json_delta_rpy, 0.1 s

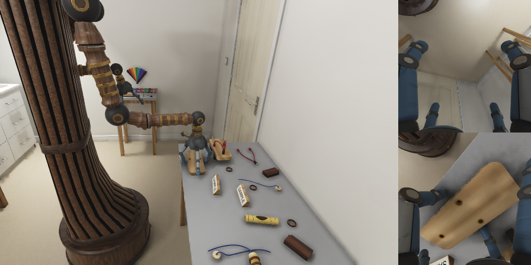R 567 -235 19, 0 0 -100, 97 -23 0, 115, tips 0 -67 179, 145 0 159, 0 67 179, -146 0 157. L 240 425 190, 23 26 -94, -87 48 -8, 195, tips 0 110 179, 110 0 179, 0 -110 179, -110 0 179. Base. Camera 175 -1236 757, 34 83 -45, 94 -35 6

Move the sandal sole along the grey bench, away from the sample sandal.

{"right": {"grip": 0.57, "thumb": {"thumb_x": 0.0, "thumb_y": 3.1, "thumb_z": 0.0}, "middle": {"middle_x": 0.0, "middle_y": -3.2, "middle_z": -0.3}}}
